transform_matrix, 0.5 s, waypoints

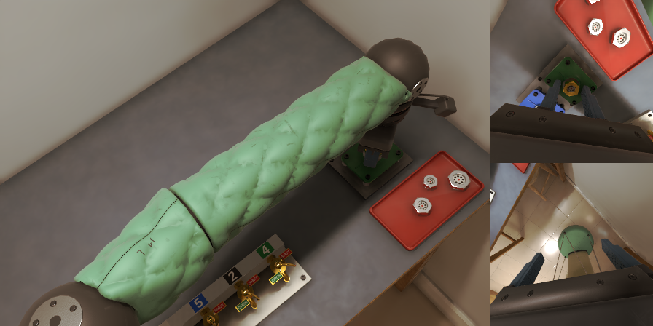R 443 -34 336, 0 0 -100, 0 -100 0, 110. L 856 156 54, 0 0 -100, -93 38 1, 40. Camera 448 323 810, 47 6 -88, -5 -99 -10
right matrix: 1.000 0.000 -0.001 0.443 0.000 -1.000 -0.001 -0.034 -0.001 0.001 -1.000 0.336; gripper: 0.110
left matrix: -0.379 -0.925 -0.005 0.856 -0.925 0.379 0.002 0.156 0.000 0.005 -1.000 0.054; gripper: 0.040

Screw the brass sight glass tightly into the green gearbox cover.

right matrix: 1.000 0.000 0.000 0.443 0.000 -1.000 0.000 -0.033 0.000 0.000 -1.000 0.336
left matrix: -0.378 -0.926 -0.004 0.856 -0.926 0.378 0.000 0.157 0.002 0.004 -1.000 0.054; gripper: 0.000
